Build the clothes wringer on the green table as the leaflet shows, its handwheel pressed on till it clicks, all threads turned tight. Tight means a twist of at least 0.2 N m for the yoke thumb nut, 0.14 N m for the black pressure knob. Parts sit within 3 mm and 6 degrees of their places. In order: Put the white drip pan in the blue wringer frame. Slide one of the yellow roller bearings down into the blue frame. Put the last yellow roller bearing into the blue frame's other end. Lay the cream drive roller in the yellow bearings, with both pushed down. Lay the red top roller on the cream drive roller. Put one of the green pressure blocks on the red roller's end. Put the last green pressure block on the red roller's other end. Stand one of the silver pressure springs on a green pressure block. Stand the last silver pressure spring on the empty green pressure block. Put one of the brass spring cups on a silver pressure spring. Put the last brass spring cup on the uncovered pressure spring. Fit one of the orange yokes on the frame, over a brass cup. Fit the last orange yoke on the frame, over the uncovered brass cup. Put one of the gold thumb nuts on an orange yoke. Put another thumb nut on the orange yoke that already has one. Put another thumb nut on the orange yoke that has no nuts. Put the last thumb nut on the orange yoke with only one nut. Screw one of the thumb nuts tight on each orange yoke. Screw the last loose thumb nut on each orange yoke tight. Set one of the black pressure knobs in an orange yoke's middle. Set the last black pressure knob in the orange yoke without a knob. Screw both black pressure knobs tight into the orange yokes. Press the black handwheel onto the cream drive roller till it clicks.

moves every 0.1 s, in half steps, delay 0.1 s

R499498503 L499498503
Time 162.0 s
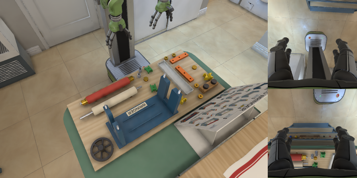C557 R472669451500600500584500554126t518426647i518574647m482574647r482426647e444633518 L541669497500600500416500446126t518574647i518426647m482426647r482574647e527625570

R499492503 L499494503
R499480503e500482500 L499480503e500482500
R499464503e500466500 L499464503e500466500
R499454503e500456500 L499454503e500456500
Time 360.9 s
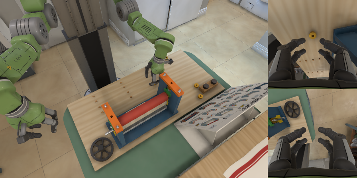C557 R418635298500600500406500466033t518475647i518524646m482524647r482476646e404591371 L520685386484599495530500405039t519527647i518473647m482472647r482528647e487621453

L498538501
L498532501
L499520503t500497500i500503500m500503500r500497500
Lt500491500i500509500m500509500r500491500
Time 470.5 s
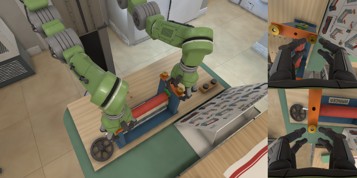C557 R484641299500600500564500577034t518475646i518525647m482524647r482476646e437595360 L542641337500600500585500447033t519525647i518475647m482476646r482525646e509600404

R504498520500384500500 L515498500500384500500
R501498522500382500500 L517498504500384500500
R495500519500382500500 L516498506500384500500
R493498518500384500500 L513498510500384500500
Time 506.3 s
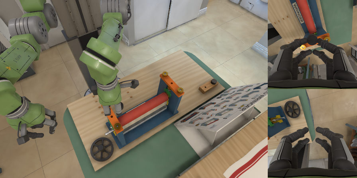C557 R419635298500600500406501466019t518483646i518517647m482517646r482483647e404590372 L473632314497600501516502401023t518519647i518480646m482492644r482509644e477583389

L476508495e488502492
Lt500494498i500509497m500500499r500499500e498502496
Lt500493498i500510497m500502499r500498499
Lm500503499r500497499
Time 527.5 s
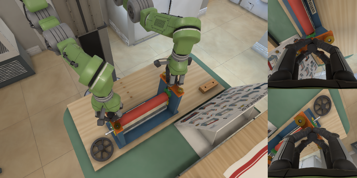C557 R474643313500600500403500526002t519491647i518509646m482509646r482492646e428602372 L537643353500600500513500599001t519508646i518491646m482492646r482509646e503598420

R498500501498618501500 L499500503500618500500
R498500501500616500500 L499500503500616500500m500501500r500499500e501474502
R498500501500616500500 L499500503500616500500m500500499
R498500501500618500500 L498500501502616499500
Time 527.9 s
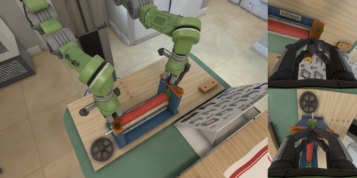C557 R474643313500600500456500590002t519491647i518509646m482510646r482492646e428606371 L537643353500600499583500555002t519508646i518490647m482492646r482509646e502593421

R498500501500618500500 L499498503502616499500m500499500e501494497
R498498501500616500500 L499498503500618500500m500500501
R498496501500616500500r500499500 L499498503500618500500e501502497
R498496501500616500500r500499500 L499496503500616500500e501502497
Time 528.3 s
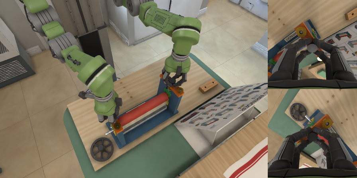C557 R474643313500600500539501592002t519491647i518509646m482510647r482493646e429608370 L537643352500600500596500473002t519508646i518490646m482491646r482510646e502592421

R498496501500616500500 L499496503500616500500
R498494501500618500500 L499496503500618500500
R499494503500618500500 L499494503499618498500
R499494503499618498500 L499494503499616498500
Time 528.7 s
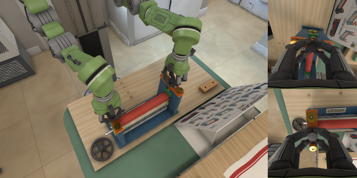C557 R474643313499600500595501531003t519491647i518509647m482510647r482492646e429608370 L537643353500600500543500410002t519509646i518490647m482492647r482510647e502590421

R498492501499616498500t500501499e495468504 L499494503500616500500e503518492
R498492501500616500500 L499494503500616500500e505528491
R498494501498618501500 L499494503500618500500m500500499r500499499
R498498501498618501500 L499496503500618500500
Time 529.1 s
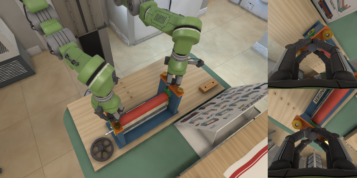C557 R474642313500600500586500449003t519490647i518509647m482510647r482491646e429606371 L537643353500600500461500408003t519509646i518490647m482491647r482510647e502592421

R500498500499618498500 L498496501500618500500
R498498501499606498500 L499498503500606500500
R497498503500588500500 L499496503500588500500
R499498503500560500500t500501500i500501500m500501500r500501500e495468504 L499496503500560500500t500501500i500501499e504526494
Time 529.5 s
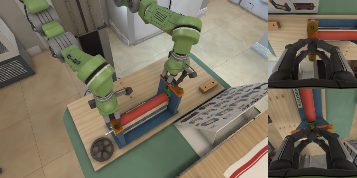C557 R474642313500600500523500403003t519490647i518509646m482510647r482491646e429608370 L537642353500600500406500465003t519509646i518490647m482491646r482511647e502587421

R499498503500528500500t500498500i500504500m500503500r500497500 L498498501500528500500t500504501i500497500m500496501r500502500
Rt500494500i500507500m500507500r500493500 L497498503t500507501i500494500m500493501r500505500
Rt500493499i500508500m500507500r500492500 Lt499507500i500493500m500492500r500506500
Rr500492500 Lt499505500m500493500
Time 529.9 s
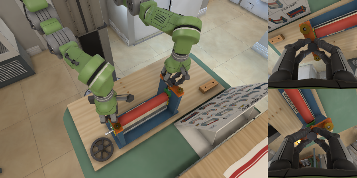C557 R474642313500600500504500400011t519486647i518513646m482513646r482488646e428604371 L537642353500600500401500483011t519514647i518487647m482487647r482513647e502591421

Rr500496500 Lm500496500
Lt500501500
hold
hold
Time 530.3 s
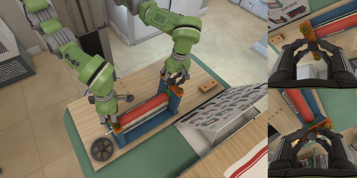C557 R474642313500600500504500400019t519482646i518518646m482517647r482482646e428604371 L537642353500600500401500483019t518517647i518483647m482482647r482517647e502591421

hold
R499494503 L498494501
R498486501 L498486501
R498480501500484500500 L499480503500486500500
R497482503500458500500 L499482503500458500500
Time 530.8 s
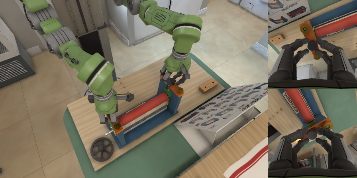C557 R474640313500600500508500400020t519482646i518518646m482517647r482482646e428602371 L537640352500600500402500479019t518518647i518483647m482482647r482517647e502590421

R497488503500428500500 L499488503497426499500
R499494503500402500500 L499494503498402501500
R499496503500388500500 L499498503500390500500
R499498503500384500500 L499498503500384500500
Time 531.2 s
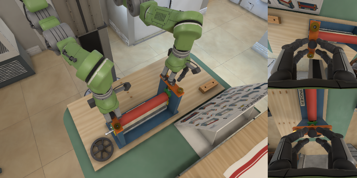C557 R474639313500600500567500426020t519482646i518518646m482517647r482482646e428598372 L537639353500600500435500424019t518518647i518483647m482482647r482517647e503594420

R498500501500384500500 L496500502500382500500
R498500501500384500500 L498500501500384500500
R499498503500384500500e500492500 L498498501500384500500e503512492
R499498503500384500500 L499498503500384500500
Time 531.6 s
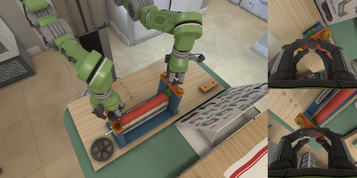C557 R474639313500600499600500502020t519482646i518518646m482517647r482482646e427595373 L537639352500600500515500401019t518518647i518483647m482482647r482517647e503598419

R499498503500384500500e501494497 L497498503500384500500e503504497
R497498503500384500500e503500497 L499498503500384500500e502496499
R497498503500384500500e503506497 L499500503500384500500e502494499
R499498503500382500500e503506497 L499500503500382500500e501500497
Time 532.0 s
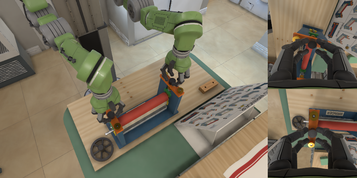C557 R474639313500600500565500576020t519482646i518518646m482517647r482482646e427595373 L537639352500600500584500446019t518518647i518483647m482482647r482517647e503598419

R498498501500382500500e505504496 L499498503500382500500e501502497
R498498501500384500500e502502495 L499498503500384500500e501500497
R499498503500384500500e501500497 L499498503500384500500e501500497
R499498503500382500500e502498495 L499498503500384500500e501500497
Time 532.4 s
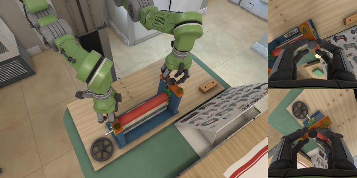C557 R474638313500600500485500599020t519482646i518518646m482517647r482482646e427595372 L537639353500600500596500528019t518518647i518483647m482482647r482517647e503598419

R499500503500384500500e501500497 L499498503500384500500e501500497
R497500503500384500500e502500495 L499498503498382501500e501500497
R497500503500384500500 L498498501498382501500e501502497
R499498503499382498500e500490500 L499498503500384500500e501502497
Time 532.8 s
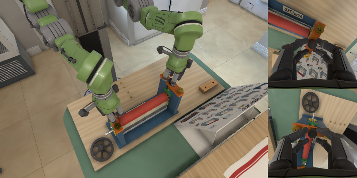C557 R474639313499600500415499553020t519482646i518518646m482517647r482482646e427594372 L537639352500600500541500591019t518518647i518483647m482482647r482517647e503598419

R499498503499382498500e499498498 L499498503500384500500e501500497
R499500503498384501500e501506497 L497500503500384500500e501500497
R498498501498384501500e504506498 L498498501500382500500e501500497
R498498501500382500500e501504497 L499500503500382500500e503504497
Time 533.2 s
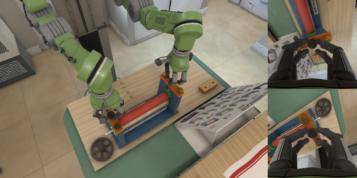C557 R474639313500600499404499471020t519482646i518518646m482517647r482482646e427595373 L537639353500600500459500591019t518518647i518483647m482482647r482517647e503598419

R498500501502392499500 L499500503500394500500
R499504503500412500500 L499504503500412500500
R499510503500442500500t500504500i500495500m500495500r500504500 L498510501499440498500t500495500i500505500m500505500r500495500
R497516503500474500500 L499516503
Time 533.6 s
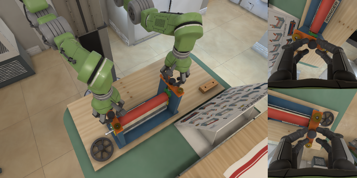C557 R474640313500600500441500420018t519483646i518517646m482517647r482483646e427593373 L537640352500600500412500548017t518517647i518483647m482483647r482517647e504602418

R497514503m500495500r500504500 L497514503498494501500t500495500i500505500m500505500r500495500
R499508503t500504500i500495500m500495500r500505500 Lt500499500i500501500m500502500r500498500
Rt500504500 L499502503t500492497i500512495m500512495r500488495
Rt500500501i500499500m500499500r500501500 Lt500483492i500523488m500524488r500476488
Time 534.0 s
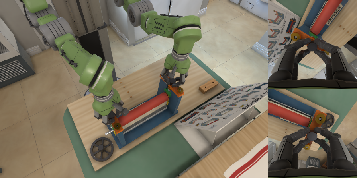C557 R474642313500600500443500418007t519488646i518511647m482511647r482487647e427595373 L537642353500600500411500546007t518512646i518488646m482488646r482511646e504604418

Rt500505498i500490496m500489496r500510496e497474503 Lt500482491i500525487m500525487r500475487
Rt500510495i500483492m500482491r500517492e497474503 Lt500488494i500516492m500515492r500485492
Rt500508496i500488494m500486493r500514494 Lt500491496i500515493m500515493
Rt499508496i500488494m500485492r500516493 Lt499495498i500511495m500512495r500488495
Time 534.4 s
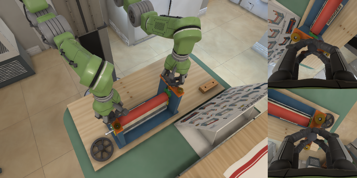C557 R474642313500600500443500418000t519492644i518505644m482506645r482491645e426592374 L537643352500600500411500546000t519505644i518494644m482494644r482506644e504604418

Rt499508497i500487494m500485493r500516493 Lt499496498i500510496m500510496r500490496
R499496503500514500500m500486493r500515493 L497496503500516500500t499497499i500508497m500509497r500491497
R499496503500540500500t500505498i500490496m500488495r500512495 L497496503500542500500t499497499i500507497m500507497r500493497
R499496503499572498500t500506497r500513494 L497496503500572500500t499498500i500506498m500506498r500494498e498480501
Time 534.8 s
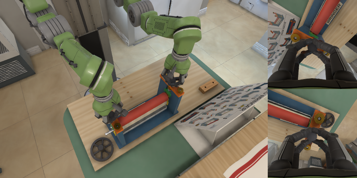C557 R474643313499600500433500426000t519494644i518504644m482506645r482492645e427593373 L537642352500600500418500558000t519505644i518493645m482493645r482506645e504603418

R499496503499598498500t500506498r500512495 L497498503500598500500t499499500i500504499m500504499r500496499
R499496503500612500500t499505498i500491496m500489495 L499498503500612500500t499500500i500503499m500503499r500497499
R501496502500618500500t499503499i500493497m500491496r500510496 L499498503500616500500r500498499
R501496502500618500500t499502499i500496498m500494497r500508497 L499498503500616500500t499501500i500503499m500502499
